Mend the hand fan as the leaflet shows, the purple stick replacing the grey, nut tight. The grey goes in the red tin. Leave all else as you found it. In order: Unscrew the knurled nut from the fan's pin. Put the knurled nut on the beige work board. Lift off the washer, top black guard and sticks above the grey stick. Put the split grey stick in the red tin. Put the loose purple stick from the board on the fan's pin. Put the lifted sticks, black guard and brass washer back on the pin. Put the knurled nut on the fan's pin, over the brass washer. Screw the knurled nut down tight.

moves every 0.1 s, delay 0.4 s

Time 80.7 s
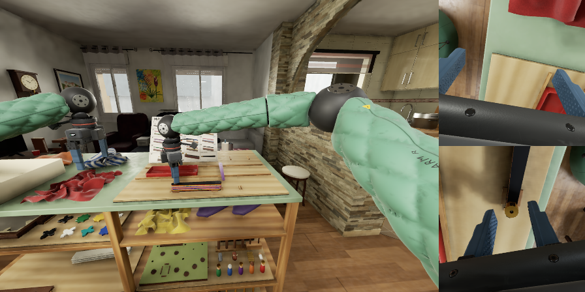C517 R455579384500600500545500411040e573505342 L384557376500600500492500600110e315542279

hold
hold
hold
hold
R501503499500478500500
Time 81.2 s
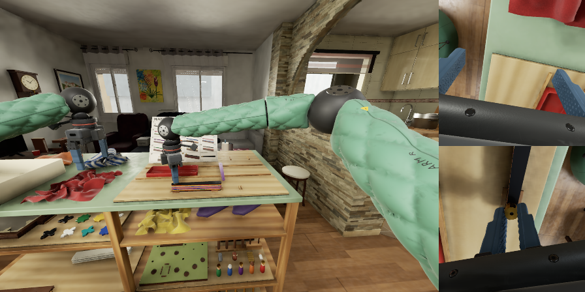C517 R455581384500600500545500411015e573506342 L384557376500600500492500600110e315542279

R501503499500456500500e500524511
R501503499500447500500
R501503499500448500500e499525511
R501503499500447500500
R501503499500447500500e498525510
R501503499499447500500
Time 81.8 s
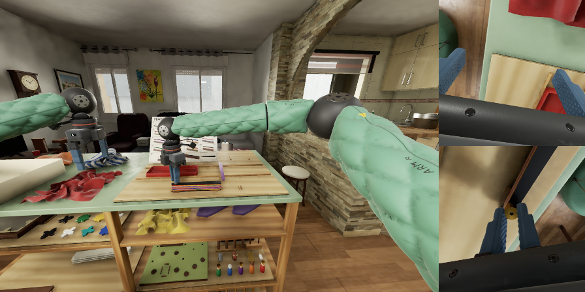C517 R455581384500600500577500437015e574510344 L384557376500600500492500600110e315542279

R501503499499448500500e497523508
R500503499500447500500
R500503499500446500500e496523508
R500503499500446500500
R500503499500447500500e496519506
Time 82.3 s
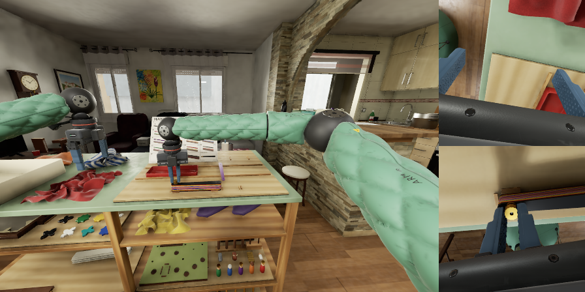C517 R455581384500600500595500530015e576520348 L384557376500600500492500600110e315542279

R500503499500446501500
R500503498500448500500e496520506
R500502498500446500500
R500502498499447500500e495518505
R500502498499446500500
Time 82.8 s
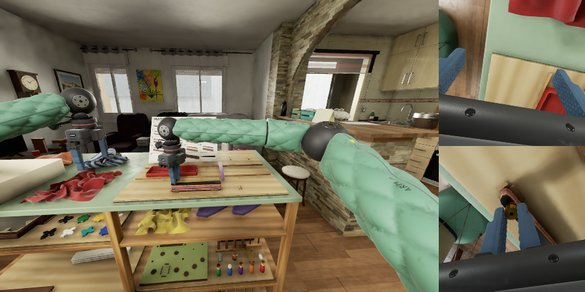C517 R455581384501600500526499596015e577528351 L384557376500600500492500600110e315542279

R500502498500447500500e495516504
R500502498500446500500
R501502498500447500500e494516504
R501502498499447500500
R501502498499447500500e496515503
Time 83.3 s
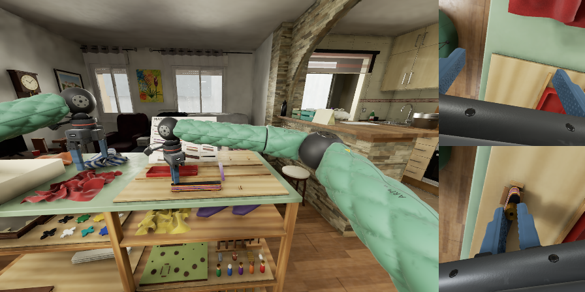C517 R455581384501600500433500574015e577536352 L384557376500600500492500600110e315542279

R501502499500447500500
R501502499500447500500e495514503
R501502499499446500500
R501502499499450500500e496511502
R501502499500465501500
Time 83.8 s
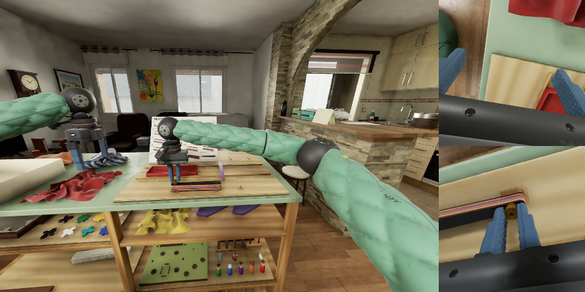C517 R455580384501600501403501476015e576542354 L384556376500600500492500600110e315542279

R502502498500482500510
R502502498500492500500
hold
hold
R501498499
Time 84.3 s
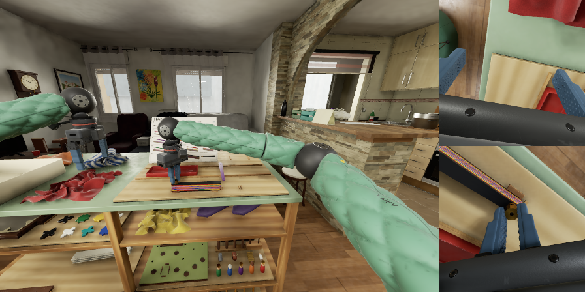C517 R455581384500600500443500418015e576545354 L384557376500600500492500600110e315542279

hold
hold
R501499499500523500500
R501498499500546500500e495496500
R501498499500553500500
R501498498501555500500e497493499
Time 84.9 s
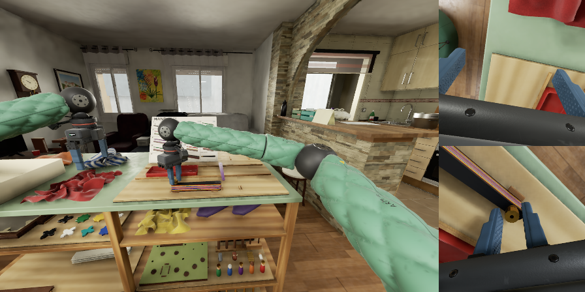C517 R455582384500600500447500415025e576546354 L384557376500600500492500600110e315542278

R501499498501554500500
R501498499500554500500e496493499
R501498499500555500500
R501498499500555500500
R500499499500554501500e496494499
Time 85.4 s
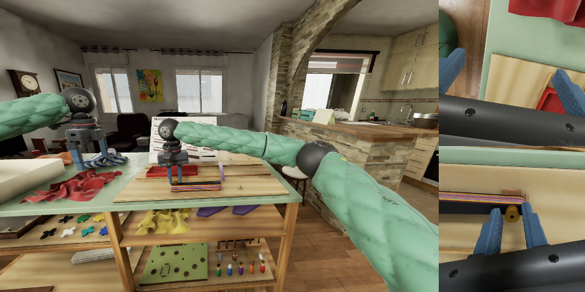C517 R455582384500600500403500476025e577542354 L384557376500600500492500600110e315542278

R501499499500555501500
R501498499500555500500e493491499
R501498499500555500500
R500498498500556500500e494490498
R501498499500556500500
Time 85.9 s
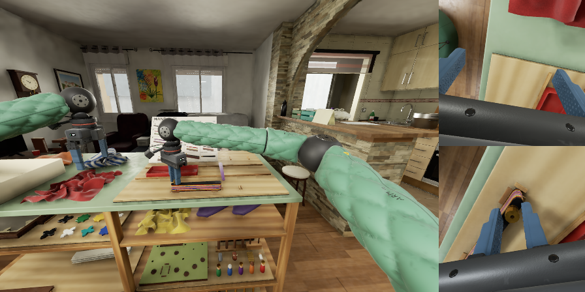C517 R455582384500600500437500578025e577536352 L384557376500600500492500600110e315542278

R501498499500555500500e494489498
R501499499500555500500
R501498499501555500500e493488497
R501499498500555500500
R501497499500556501500e494486496
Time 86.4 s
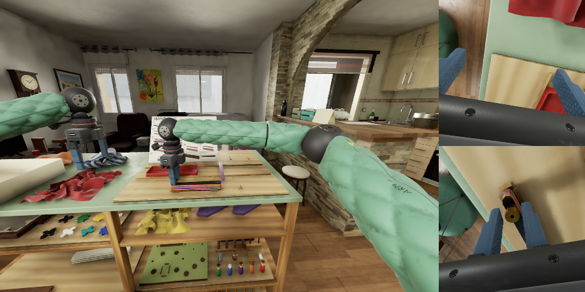C517 R455581384500600500526500597025e577530351 L384556376500600500492500600110e315542279

R501498499500554501500
R501498499500555500500e491486496
R501499498500555500500
R501498499501555500500e490485495
R501498499500555500500
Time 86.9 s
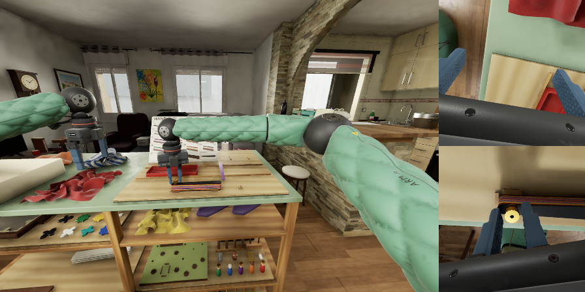C517 R455582384500600500596500526025e577521348 L384556376500600500492500600110e315542278

R500498499500556501500e489483494
R501499499500552500500
R501498498500536500500
R501498498501518500500
R501499499501507500500
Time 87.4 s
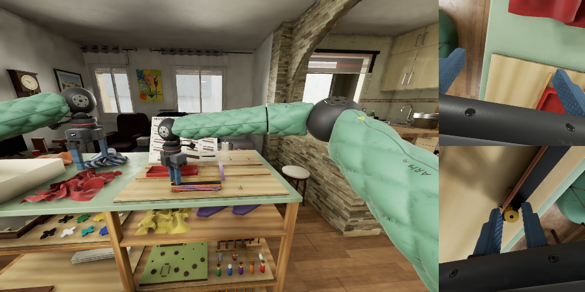C517 R455581384500600500572500430025e575511344 L384557376500600500492500600110e315542279

R501498499500502500500
R501498499
R501498499500500500475
hold
hold
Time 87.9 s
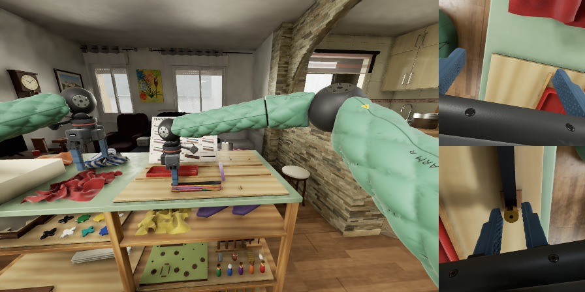C517 R455582384500600500522500403025e573505342 L384557376500600500492500600110e315542279

hold
hold
hold
hold
hold
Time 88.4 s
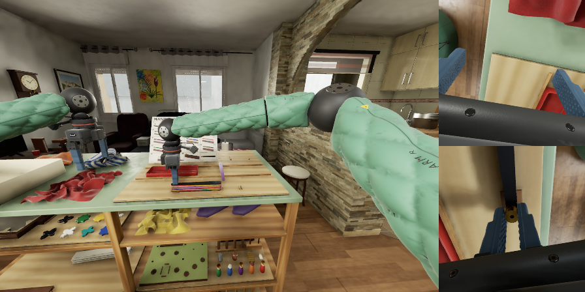C517 R455582384501600500522500402015e573505342 L384557376500600500492500600110e315542279

R500499499500477500500e497513506
R500499499500453500500
R501499499500446500500e501527512
R501499499500445501500
R501499498500445500500e499525511
R501499498500445500500
R501499498499445500500e497524509 L501498498
R501499499499445500500
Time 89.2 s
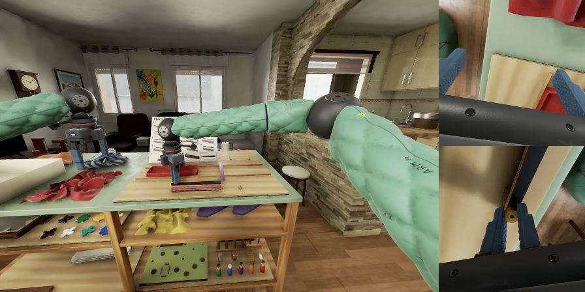C517 R455581384501600500570500428015e575510344 L384557376500600500492500600110e315542279

R501499499500445500500e496522508
R501499499500444500500
R501499498500445500500e495520507
R501499499500445500500
R500499499500445500500e494518506
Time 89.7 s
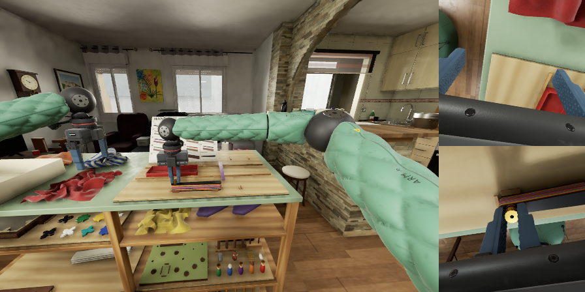C517 R455581384500600500597500524015e577521348 L384556376500600500492500600110e315542279

R500499499500444500500
R501499499500445500500e494517505
R501499499500446500500
R501499499500446500500e494515504
R501499498501445500500
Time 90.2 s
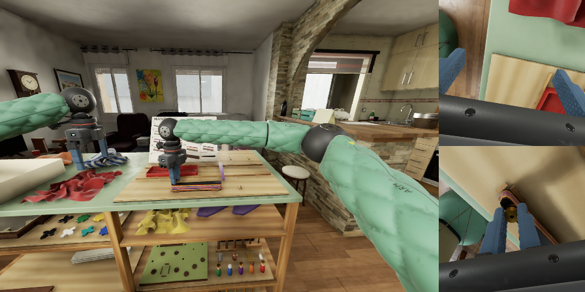C517 R455582384500600500528500596015e577530351 L384557376500600500492500600110e315542278

R501499498501444500500e493514504
R501499499500446500500
R501499499500445500500e492514504
R501499499500445500500
R500499499500445500500e492512503
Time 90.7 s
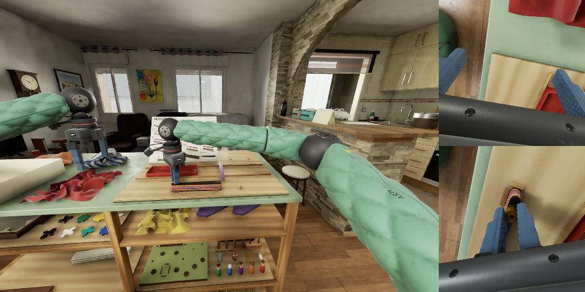C517 R455581384500600500431500572015e577537353 L384557376500600500492500600110e315542279

R500499499500445500500
R501499499500445500500e495510502
R501499498500449500500
R501499498500463500500
R501499499500481500510
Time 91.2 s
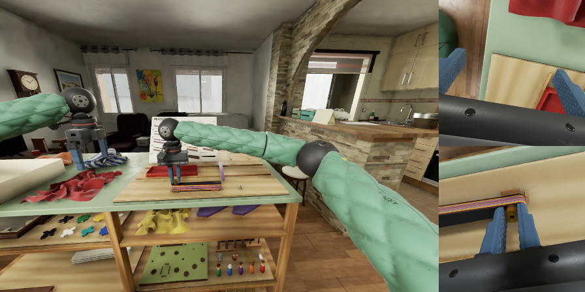C517 R455581384500600500403500477015e577543354 L384557376500600500492500600110e315542278

R501499499500493500500
hold
hold
hold
hold
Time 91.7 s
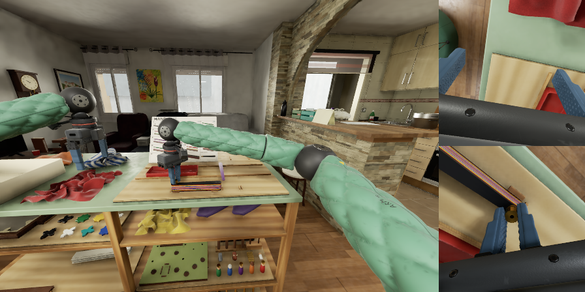C517 R455581384500600500445500416020e576546354 L384557376500600500492500600110e315542278

R500498499500523500500e495498500
R500498499500546500500
R501498498501554500500e495495500
R502499498501555500500e498492499
R501498499500555500500
R501498499500555501500
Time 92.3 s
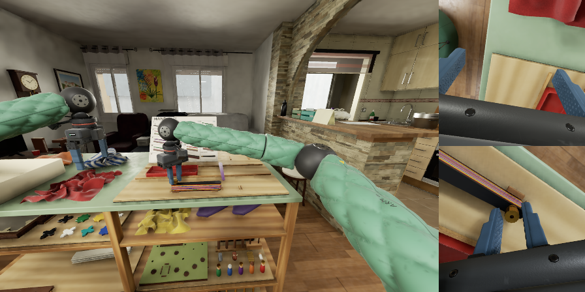C517 R455581384500600500421500438025e576545354 L384556376500600500492500600110e315542278

R501499499500556500500e496494499
R501499499500555500500
R500497499500555500500e494491499
R501498499500554500500
R501498499500555500500e494492499
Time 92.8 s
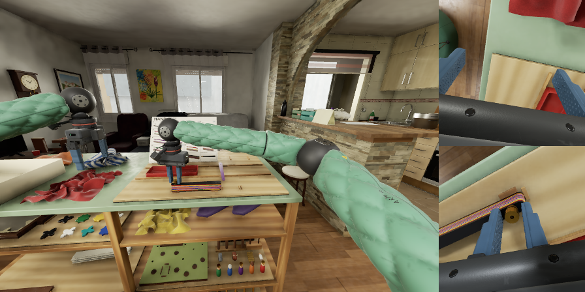C517 R455582384500600500403500526025e577541354 L384557376500600500492500600110e315542278

R501499499500556500500
R501498499500554500500e495491498
R501498498501555500500
R501497498501555500500e495490498
R501499498500555501500e494489498
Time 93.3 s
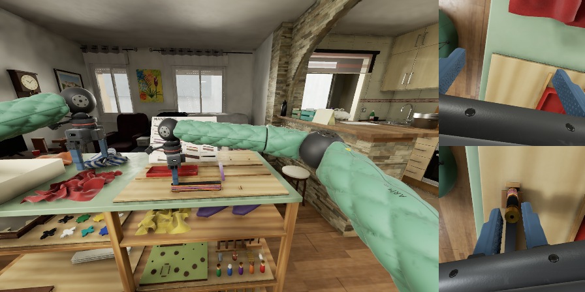C517 R455582384500600500474500597025e577535352 L384557376500600500492500600110e315542278

R501498499500555501500
R501499499500555500500e493489497
R501498499500555500500
R500498499500555500500e492488497
R501498499500555500500
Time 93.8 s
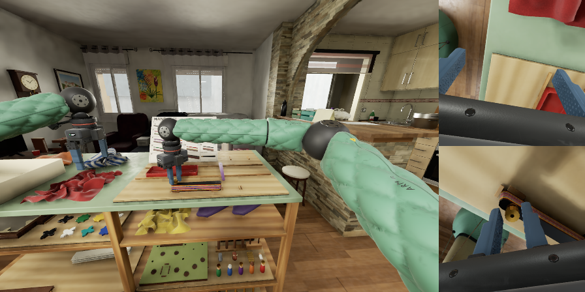C517 R455582384500600500570500571025e577527350 L384557376500600500492500600110e315542279

R501498499500554501500e492485495
R501498499501554501500
R501497499501556500500
R501498498500555500500e489485495
R501499499500552500500
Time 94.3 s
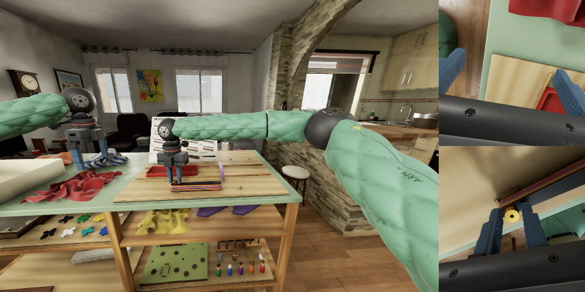C517 R455582384501600500597499475025e576518347 L384557376500600500492500600110e315542279

R500498499500537500500
R501499499500518501500e492497499
R501498499500507501500
hold
hold
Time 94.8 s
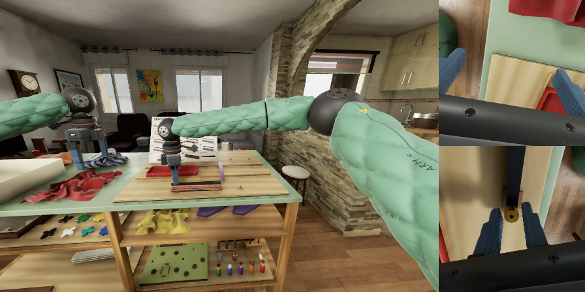C517 R455582384501600500528500404025e573506343 L384557376500600500492500600110e315542279

R501499498501500500475
hold
R501498499
hold
hold
hold
